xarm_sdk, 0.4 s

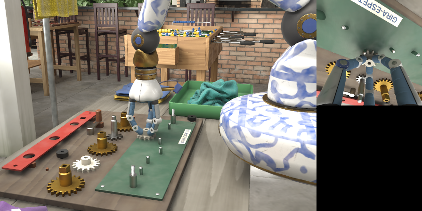R 442 -64 48, 0 -1 -100, 7 100 -1, 16, tips 0 -16 146, 14 8 146, -13 8 147. Base. Camera 170 784 397, 26 -92 -30, -96 -27 0
arm.set_servo_cartesian([441.6, -63.6, 48.2, -179.6, 0.0, 176.1])
arm.set_gripper_position(94)
arm.move_thumb(0.0, -15.7, 146.4)
arm.move_index(14.2, 7.7, 146.1)
arm.move_middle(-13.4, 8.2, 146.5)
base.move(0.0, 0.0, 0.0)

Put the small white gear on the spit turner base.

arm.set_servo_cartesian([441.9, -63.6, 65.8, -179.6, 0.0, 176.1])
arm.set_gripper_position(0)
arm.move_thumb(0.0, -0.7, 138.7)
arm.move_index(-4.2, -2.3, 135.0)
arm.move_middle(5.7, -3.6, 134.4)
